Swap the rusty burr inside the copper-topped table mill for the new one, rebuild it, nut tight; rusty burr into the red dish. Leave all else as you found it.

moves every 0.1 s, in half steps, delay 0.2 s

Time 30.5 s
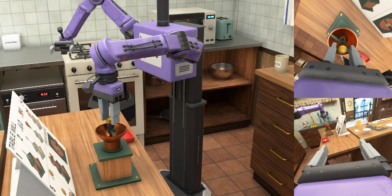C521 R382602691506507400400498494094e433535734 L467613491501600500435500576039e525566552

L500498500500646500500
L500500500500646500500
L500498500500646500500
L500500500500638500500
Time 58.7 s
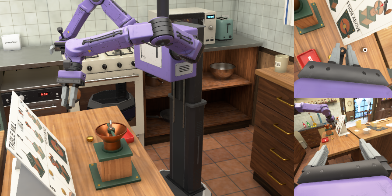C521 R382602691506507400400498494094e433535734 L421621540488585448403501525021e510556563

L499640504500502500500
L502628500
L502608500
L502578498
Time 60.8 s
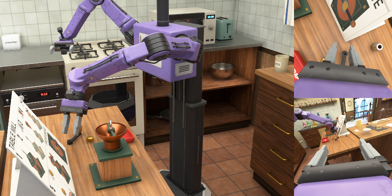C521 R382602691506507400400498494094e433535734 L422646539485585449404500529037e506569560

L559384436498486498497
L570396429498478498500
L577406420498472498500
L586420413496466499500
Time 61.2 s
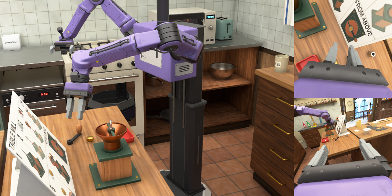C521 R382602691506507400400498494094e433535734 L430626530487584448403500524034e517559557

L591432406496462499500
L597446402496458499500
L600456397494456499500
L600464397494454499500
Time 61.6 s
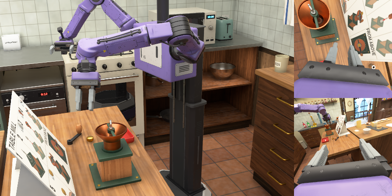C521 R382602691506507400400498494094e433535734 L446612514499583445400500502034e528553556

L599468401494454499500
L585472417496460499500
L567480435496468499500
L541486459
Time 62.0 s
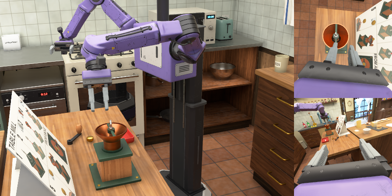C521 R382602691506507400400498494094e433535734 L460607500512582444402500480034e533553555

L522494479498490500500
hold
hold
L500500500
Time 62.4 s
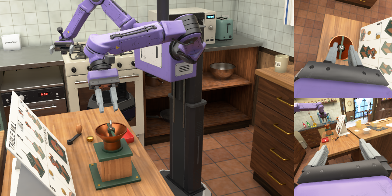C521 R382602691506507400400498494094e433535734 L466605493518581444405500470034e534553555

hold
L500514498
L501536494
L505560489
L504576485500502500500
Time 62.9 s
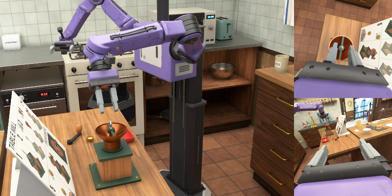C521 R382602691506507400400498494094e433535734 L467606493518581444405500469034e534553554

L504578487
L503570490
L501550494
hold
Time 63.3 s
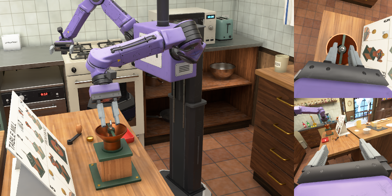C521 R382602691506507400400498494094e433535734 L467618490518581444405500470034e534557552

hold
L500502502
L500500502500500500466
hold
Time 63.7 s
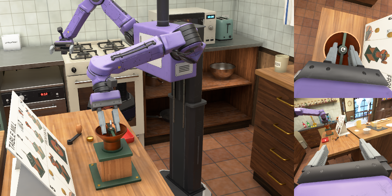C521 R382602691506507400400498494094e433535734 L467623490518581444405500470034e534560551

L500500500
hold
L500490500
L500472500e499482508
L500444500
L500418500
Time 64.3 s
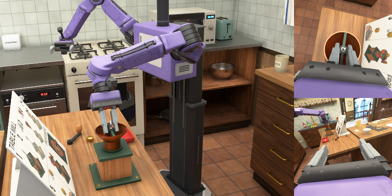C521 R382602691506507400400498494094e433535734 L467623490518581444405500470023e534560551

L500400502
L500392500
L500398502
L500412500
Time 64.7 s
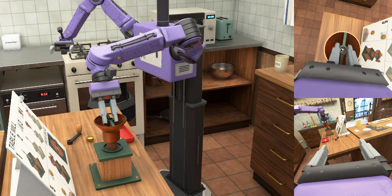C521 R382602691506507400400498494094e433535734 L467612490517581444405500470023e534555553

L500438502
L500464500
hold
hold
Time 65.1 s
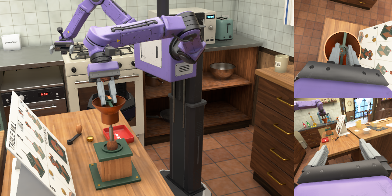C521 R382602691506507400400498494094e433535734 L467597490517581444405500470023e534550556

hold
hold
L485498522500506500500
L467498544500510500500
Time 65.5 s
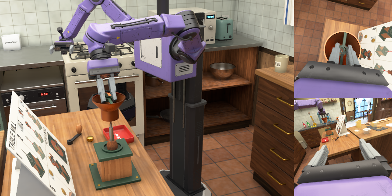C521 R382602691506507400400498494094e433535734 L467595490518581444405500470023e533549557

L444500573498518500500
L427502594498522500500
L416506607500526500500
L415514609500528500500
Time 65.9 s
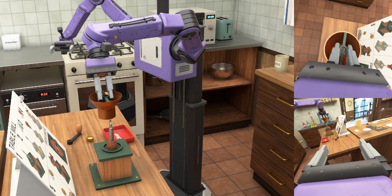C521 R382602691506507400400498494094e433535734 L463596495515581443403500474023e533548558

L418534605502526500500
L427560594500524500500
L444590573502518500500
L460614553500514500500
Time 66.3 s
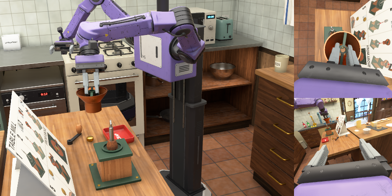C521 R382602691506507400400498494094e433535734 L449598513506581441401500489023e528546560

L477630529
L490636513
L499640504
L502638502
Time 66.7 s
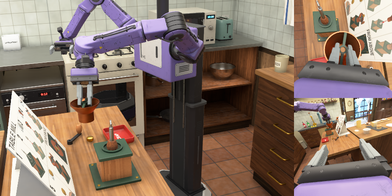C521 R382602691506507400400498494094e433535734 L441615523501581441400500498023e522551559

L504622500
L504602500
L504574500
L502550502
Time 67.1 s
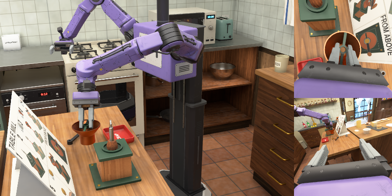C521 R382602691506507400400498494094e433535734 L441637524501581441400500499023e518561556

L502526502
hold
hold
hold
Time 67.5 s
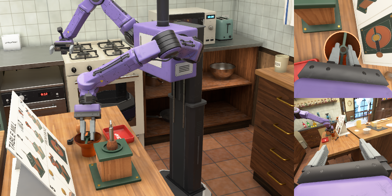C521 R382602691506507400400498494094e433535734 L441647524501581441400500499023e516566555

L500502500500500500512
hold
hold
hold
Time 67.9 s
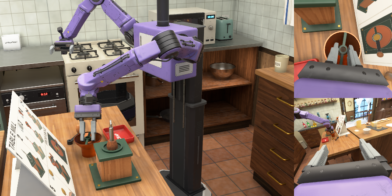C521 R382602691506507400400498494094e433535734 L441648524501581441400500499035e516566555

L500486500
L500462502
L506430497500500500517
L515402490
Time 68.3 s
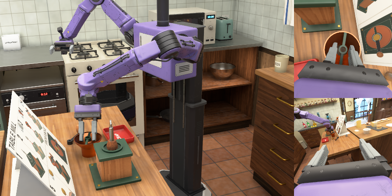C521 R382602691506507400400498494094e433535734 L441647524501581441400500499035e516566555

L527384477
L538378465502502500500
L548384452502506500500
L559394440502514498500
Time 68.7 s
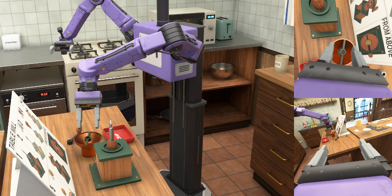C521 R382602691506507400400498494094e433535734 L443631522500581441400500499052e521560556

L568414431502524498500
L573434425504534498500
L575454424504542500500
L575466424504546500500
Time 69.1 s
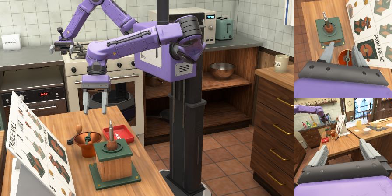C521 R382602691506507400400498494094e433535734 L453614512495582442400500508052e535553554

L568476431504544500500
L557482443504538500500
L539488459502528500500
L523492477
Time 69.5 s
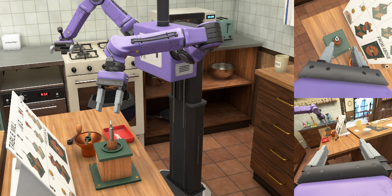C521 R382602691506507400400498494094e433535734 L466608498480583448406500535052e557560550

hold
hold
hold
hold
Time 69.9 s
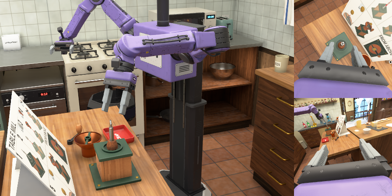C521 R382602691506507400400498494094e433535734 L469607495477583450409500542052e561562550

L497522494
L494546487
L489580477
L486600471
L489602473
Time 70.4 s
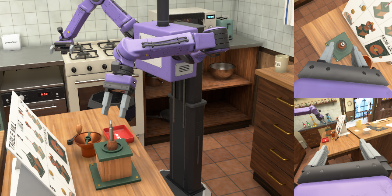C521 R382602691506507400400498494094e433535734 L468611494477583450409500541052e560562550

L491590479
L494572487500502500500
L497556492
L498534496500500500500
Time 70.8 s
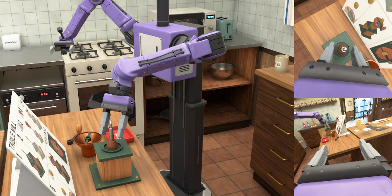C521 R382602691506507400400498494094e433535734 L466627490477584450409500541052e556566548

hold
hold
L500500500500500500460
L500500500500500500460
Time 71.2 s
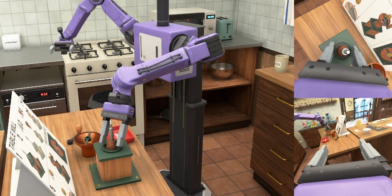C521 R382602691506507400400498494094e433535734 L466633489477584450409500542052e554568547

L502500500500500500463
hold
L500496500
L500482500
L500460500
L500432502
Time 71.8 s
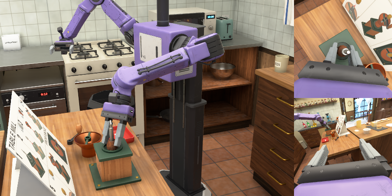C521 R382602691506507400400498494094e433535734 L466633489477584450409500542035e554568547

L500410502
L500398502
L500396502
L500406500
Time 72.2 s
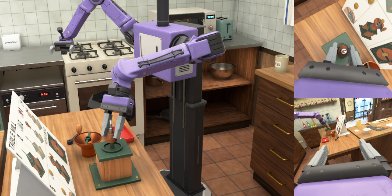C521 R382602691506507400400498494094e433535734 L466622489477584450409500542035e556564549

L500424500
L500452500
L500476500
L500492500
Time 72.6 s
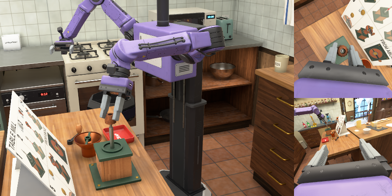C521 R382602691506507400400498494094e433535734 L466609489477584450409500542035e556561550

hold
hold
hold
L499500526
L499504555
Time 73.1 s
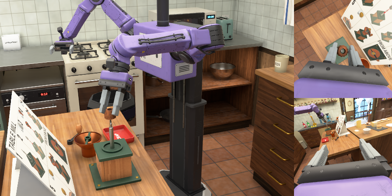C521 R382602691506507400400498494094e433535734 L466606489477584450409500542035e556560550

L499516587500502500500
L499528611500504500500
L499546621502506500500
L499562625502508500500
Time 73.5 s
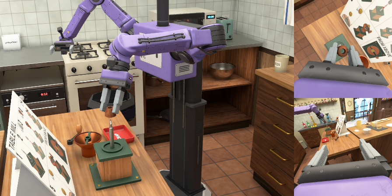C521 R382602691506507400400498494094e433535734 L466607496477583450409500542035e558560550

L499570623502508500500
L499576621502508500500
L499576621502510500500
L499576621500510500500
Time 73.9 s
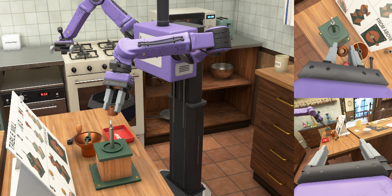C521 R382602691506507400400498494094e433535734 L466615516475583451411500545035e563562550

L499574621500510500500
L498576619500508500500
L499588605502508500500
L499596587
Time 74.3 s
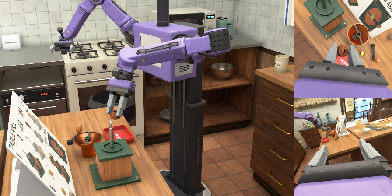C521 R382602691506507400400498494094e433535734 L465628536473583452413500550035e561563550

L499592559502506500500
L500578534
L502550516
hold
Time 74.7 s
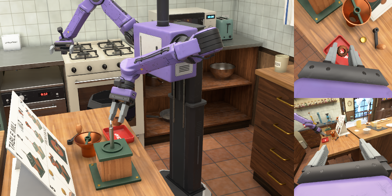C521 R382602691506507400400498494094e433535734 L465643551471584453415500553035e552563549

hold
hold
L500500500
hold
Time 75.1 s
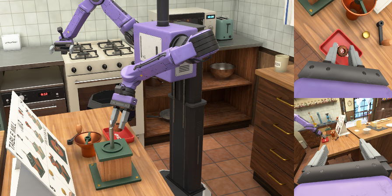C521 R382602691506507400400498494094e433535734 L465649553471584454416500554035e550565548

L500510500
L500530500
L502544500
L500544500
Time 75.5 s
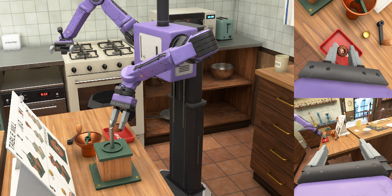C521 R382602691506507400400498494094e433535734 L465650553471584454416500554035e549565548

L500534502
hold
hold
hold
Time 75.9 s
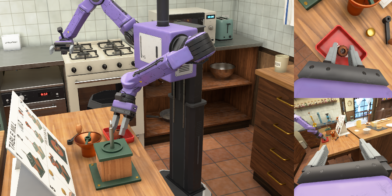C521 R382602691506507400400498494094e433535734 L465657553471584454416500554035e546567547

L502502500
hold
L502502500500500500513
hold
hold
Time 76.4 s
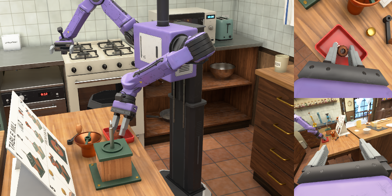C521 R382602691506507400400498494094e433535734 L465657553471584454416500554035e546567547

hold
L500496500
L500476502
L498450502500500500510
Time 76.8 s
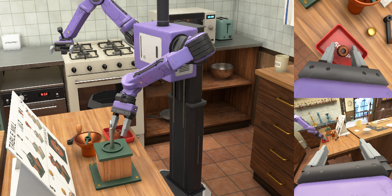C521 R382602691506507400400498494094e433535734 L465657553471584454416500554048e546568547

L480424502500502500500
L456414499500504500500
L421432494498508500500
L390460487498510500500
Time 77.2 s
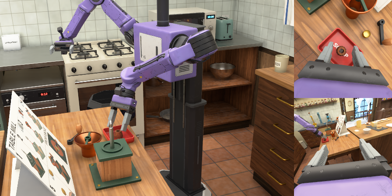C521 R382602691506507400400498494094e433535734 L464649554470584454416500554058e548565548

L369486484496512502500
L361496483497514504500
L361498483497514504500
L361498483499514504500
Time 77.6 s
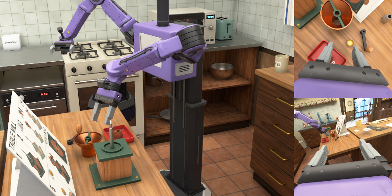C521 R382602691506507400400498494094e433535734 L443642551467583454419501559058e533561551

L361498483499514504500
L361498481497514504500
L361500481497514504500
L361500481497514504500
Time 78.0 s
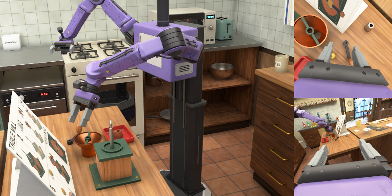C521 R382602691506507400400498494094e433535734 L423642548463582456423500564058e520563554

L363498481497514504500
L369498482497514504500
L389498485497512504500
L414500488497510504500
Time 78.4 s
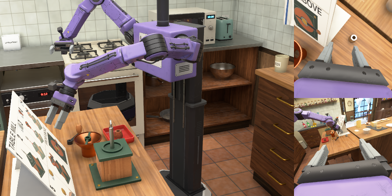C521 R382602691506507400400498494094e433535734 L400642545459581458429501570058e504570562

L449500492
hold
hold
hold
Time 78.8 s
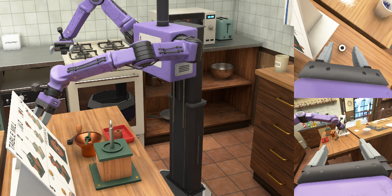C521 R382602691506507400400498494094e433535734 L387642544456580459432500574058e493578570

L500500498
hold
hold
L496522497500500500494
L493544495
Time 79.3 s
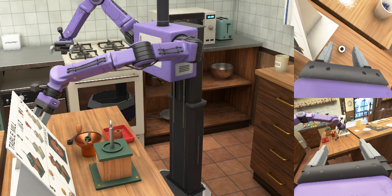C521 R382602691506507400400498494094e433535734 L386642543455579459432500574058e493578571

L491566493
L489570491
L491566493
L495554495
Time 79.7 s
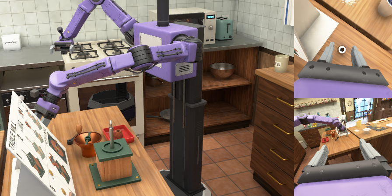C521 R382602691506507400400498494094e433535734 L385649543455579459432500574052e491582572

L498534498
hold
hold
L500502500500500500460
